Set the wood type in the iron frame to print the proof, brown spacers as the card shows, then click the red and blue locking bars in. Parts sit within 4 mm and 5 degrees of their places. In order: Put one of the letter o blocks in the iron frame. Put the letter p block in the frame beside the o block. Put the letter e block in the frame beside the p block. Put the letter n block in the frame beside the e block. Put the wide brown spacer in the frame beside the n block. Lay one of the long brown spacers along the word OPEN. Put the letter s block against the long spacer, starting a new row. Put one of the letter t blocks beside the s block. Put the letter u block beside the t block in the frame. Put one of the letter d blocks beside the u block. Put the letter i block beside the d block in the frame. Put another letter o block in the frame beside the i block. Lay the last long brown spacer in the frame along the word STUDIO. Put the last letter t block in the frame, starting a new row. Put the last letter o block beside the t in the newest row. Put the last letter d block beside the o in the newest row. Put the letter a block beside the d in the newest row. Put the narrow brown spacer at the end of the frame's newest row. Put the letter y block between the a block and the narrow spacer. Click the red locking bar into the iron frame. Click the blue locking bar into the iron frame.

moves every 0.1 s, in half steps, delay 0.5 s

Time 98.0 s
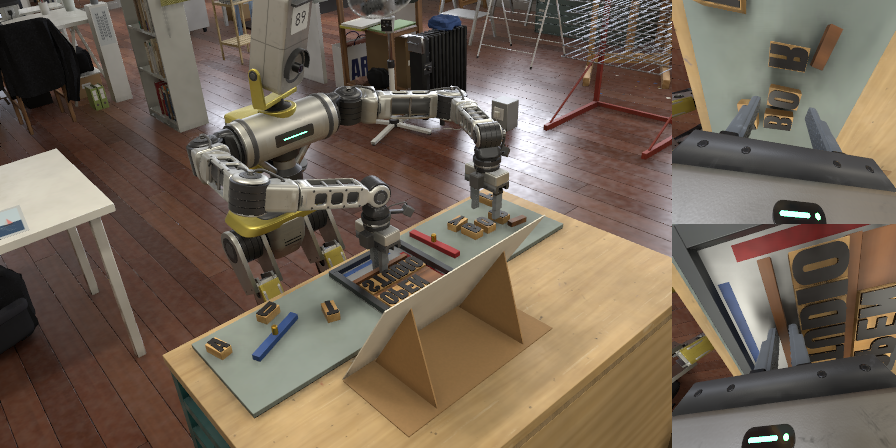C531 R506719559500600499561499421015e440646535 L578709601500600500555500416064e568659672

R477476474500506500500
R455492449500514500500
R435498420500522500500
R418500403500526500500
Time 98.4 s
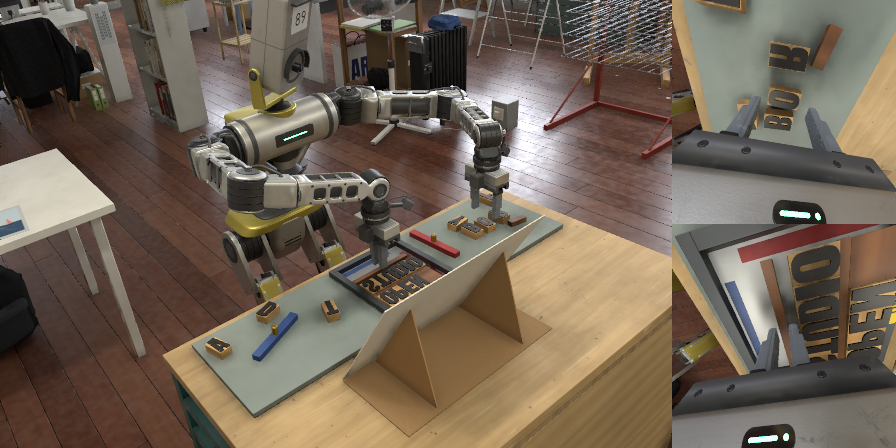C531 R506715559501600499561499421015e440644535 L578709601500600500555500416064e568659672

R411502396501528501500e395498476
R417502401501526501500e409498485
R427500413500524500500
R447500436500518500500
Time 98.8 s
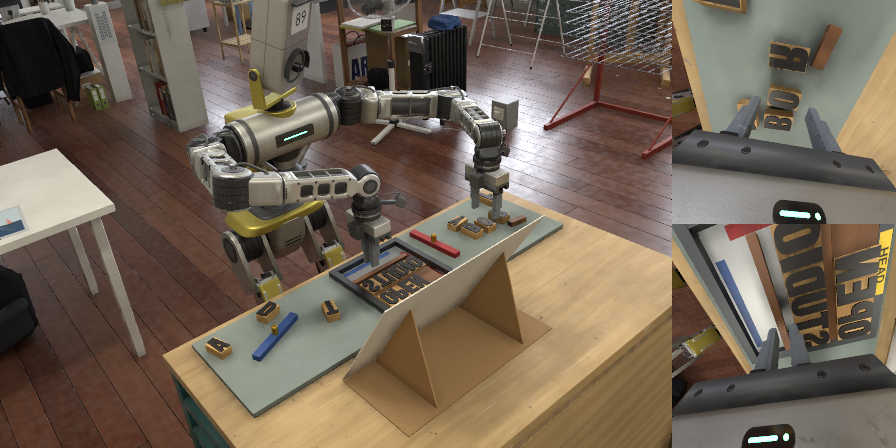C531 R499709551501600500555499416015e433641532 L579709601500600500555500416064e568659672

R470500465499510501500
R489500488
R498500496
hold
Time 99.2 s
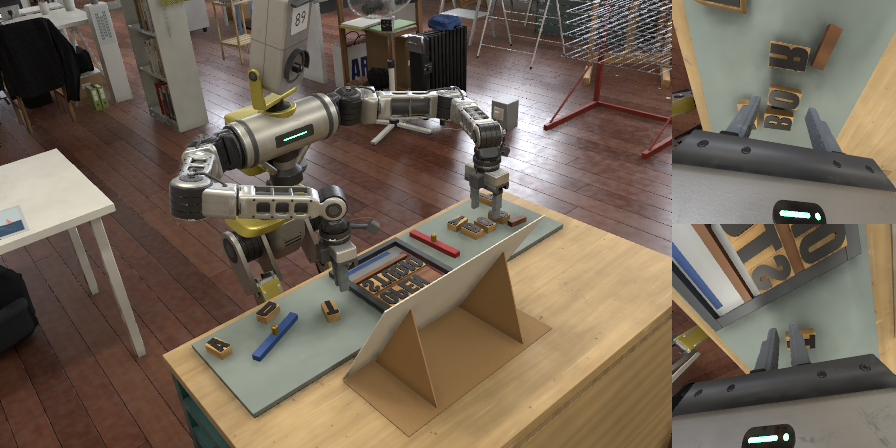C531 R481709530501600500537500407015e412641527 L578709601500600500555500416064e568660672

hold
hold
R500500503500500500540
R502502504501500501540
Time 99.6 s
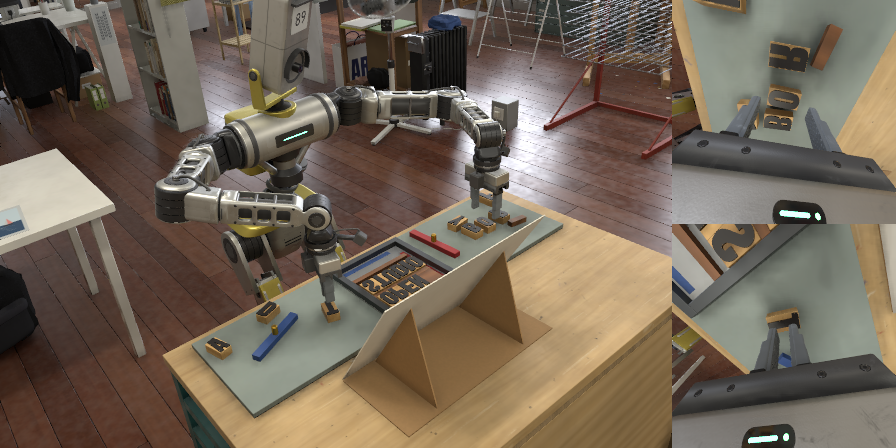C531 R475709523500600500531500405015e404642527 L579709601500600500555500416064e568659672

R500508503501500501527
R500518500500500500500
R500530500
R500538500
R500532500
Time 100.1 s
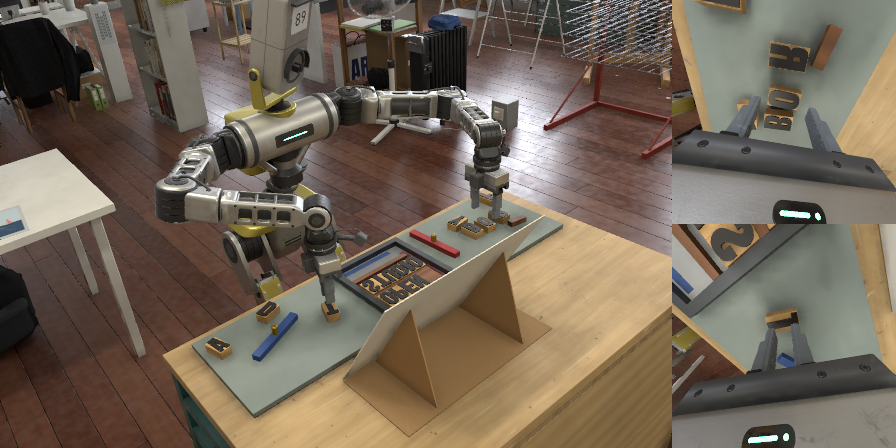C531 R475709523500600500531500405036e404642527 L578709601500600500555500416064e568659672

R500518500
hold
hold
hold
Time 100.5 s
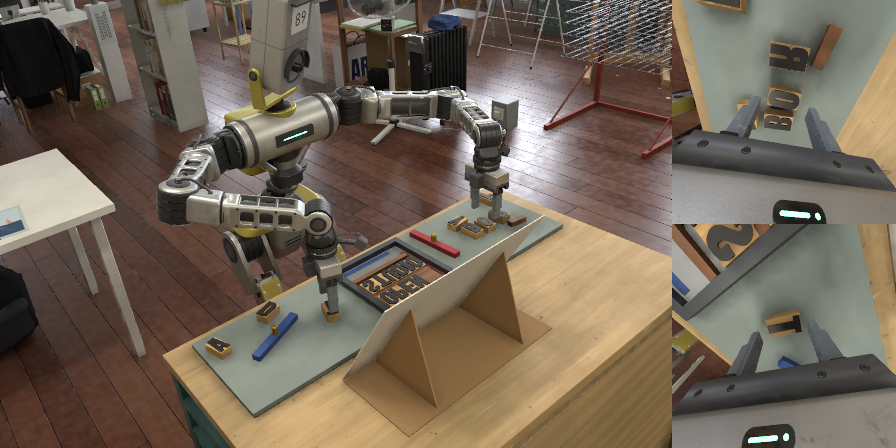C531 R475713523500600500531500405063e405643526 L578709601500600500555500416064e568659672

R500500500500500500480
hold
hold
hold
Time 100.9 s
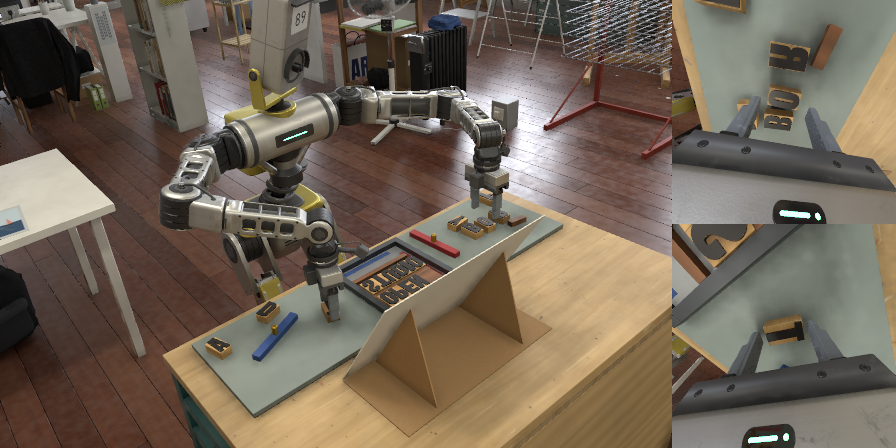C531 R475717523500600500531500405063e405645526 L578709601500600500555500416064e568659672

R500492500
R500480500500500500492
R501464501
R503450505500498500500
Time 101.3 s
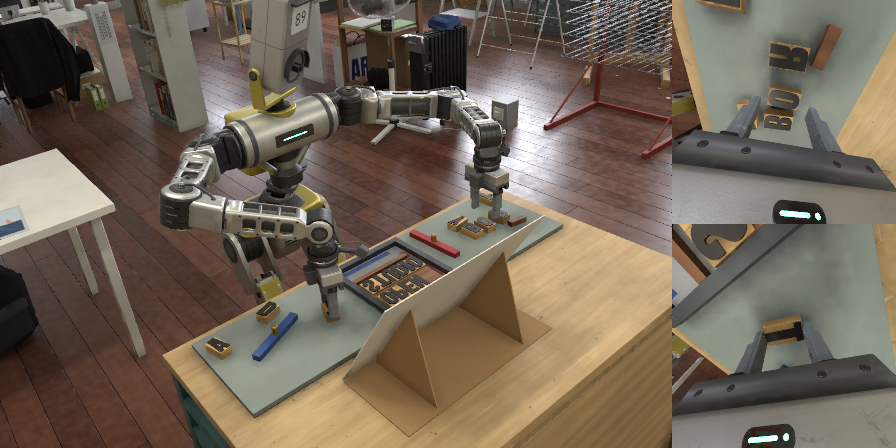C531 R475717523500600500531500405050e405645526 L578709601500600500555500416064e568659672

R514454523500494500500
R530474554500488500500e531480504
R550490582500482500500e554484505
R564498605501476501500e577488510
R570500616500474500500e589494515
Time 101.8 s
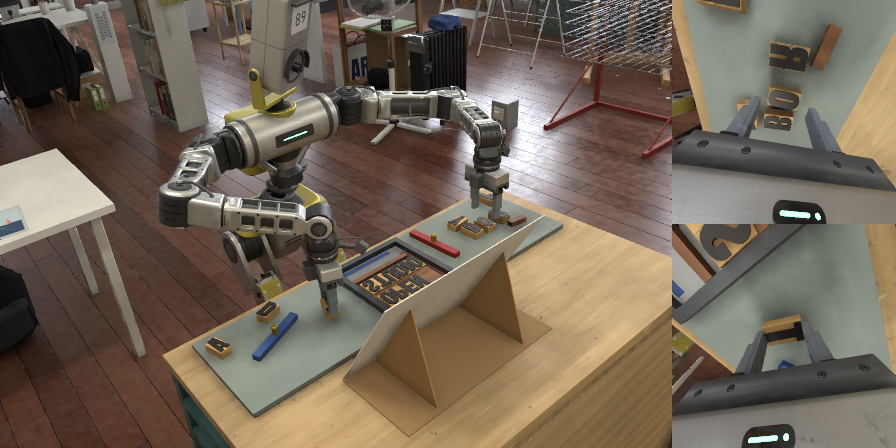C531 R475713523500600500531500405049e405644526 L578709601500600500555500416064e568659672

R570500619500474500500e593498522
R561504608501476499500e586500526
R552512586501480499500
R533512556501488499500
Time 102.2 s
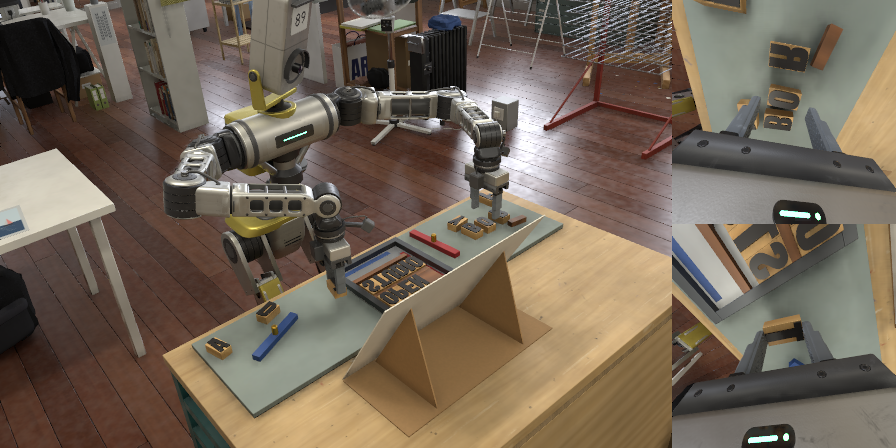C531 R482707534500600500539500408049e411640527 L578709601500600500555500416064e568660672

R516506527
R505502507500498500500
hold
hold
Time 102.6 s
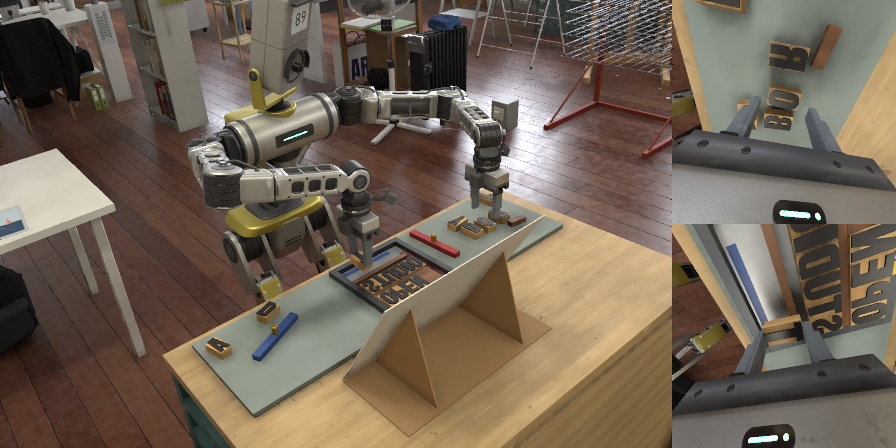C531 R496707558500600500556500417049e431639532 L579709601500600500555500416064e568659672

hold
R499506499
R499514499 L500500500499498499500
R500524500
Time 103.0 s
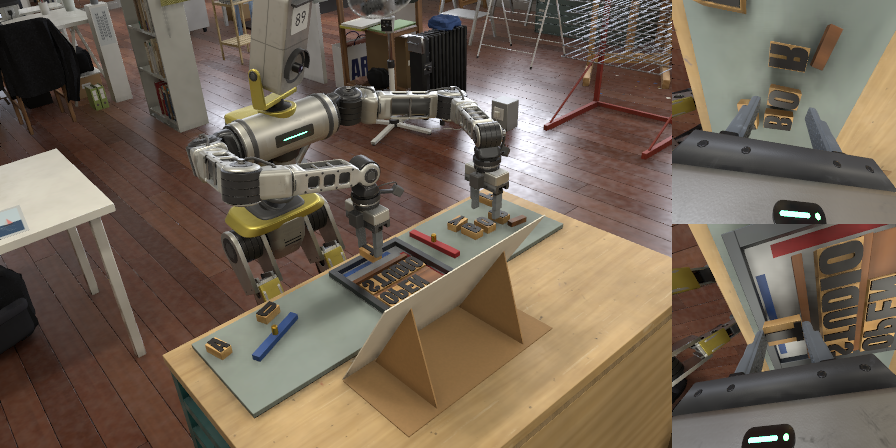C531 R501709566500600500560500420049e438640534 L578709601500600500555500416064e568659672

R500530500 L500502500
R500528500 L501508499
R501520499 L500518500
R505510494 L500530500
R509502487 L500538500
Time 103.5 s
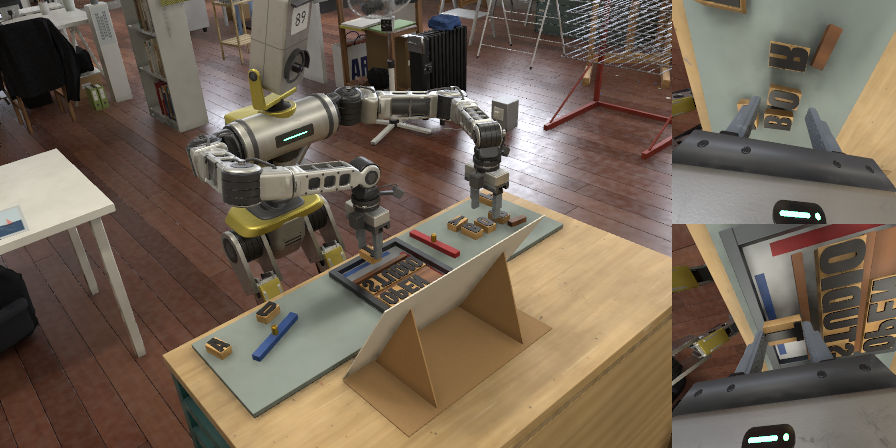C531 R501710566500600500560500420049e438641534 L578709601500600500555500417064e568659673

R513500482 L500530500
R512500484 L500518500
R501498484
R486498482
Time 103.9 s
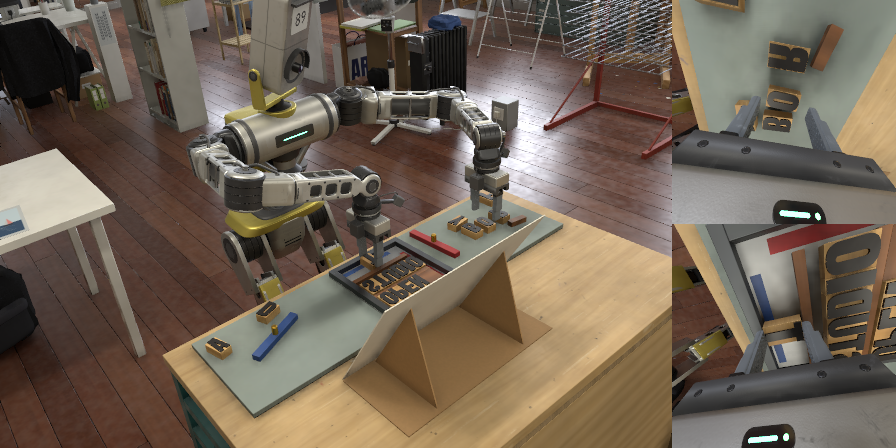C531 R501716566500600500560500420049e438644534 L579711601500600499556499417064e568660673

R464500471 L499500499
R448500462
R445500462
R456500468500500500500
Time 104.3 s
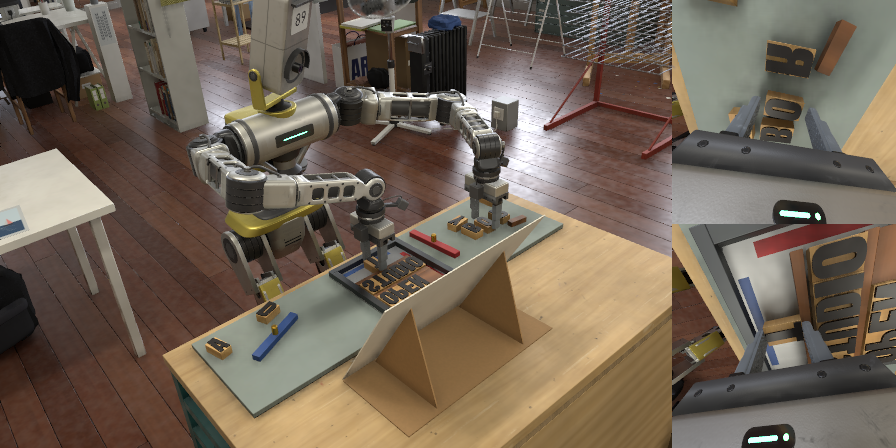C531 R503716562500600500560500420049e439644535 L579717601500600499555499417064e567662673

R475500480
R489500488
R495500493
R497500495
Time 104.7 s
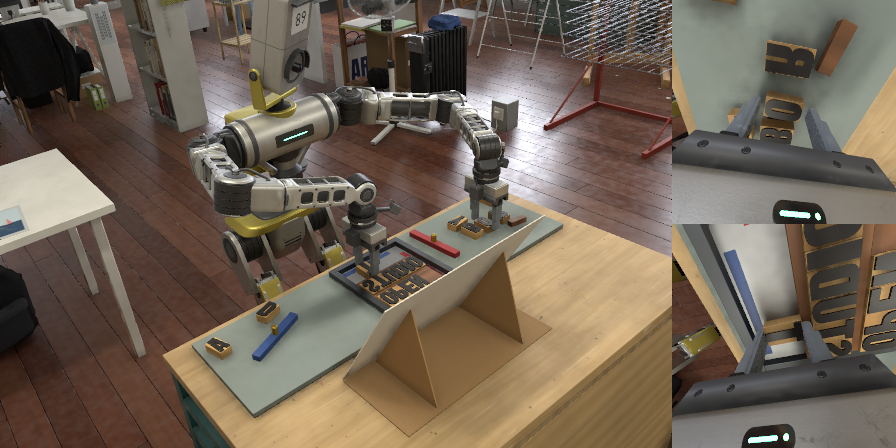C531 R497716557500600500560500420049e431644531 L579717601500600499556499417064e567662673

R499502499
hold
R500502500
hold
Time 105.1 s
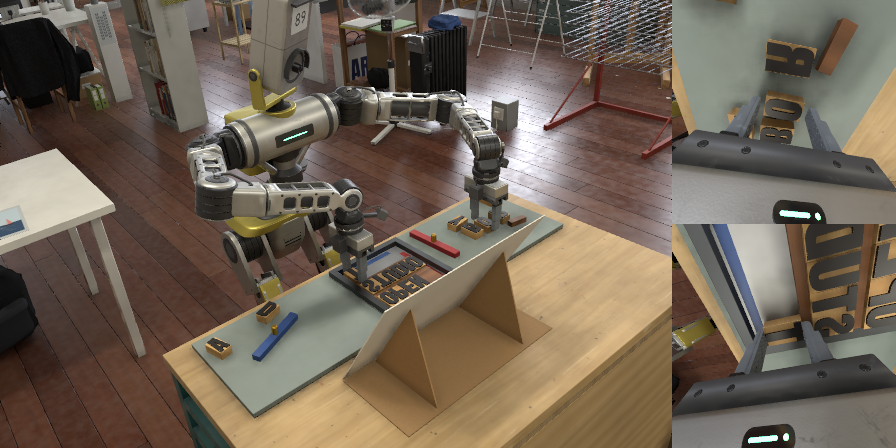C531 R490716552500600500561500420049e424644529 L578717601500600499555499417064e567662673

hold
hold
R500500500500500500510 L500500500500500500480
R500500500500500500503
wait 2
R500494500 L500492500
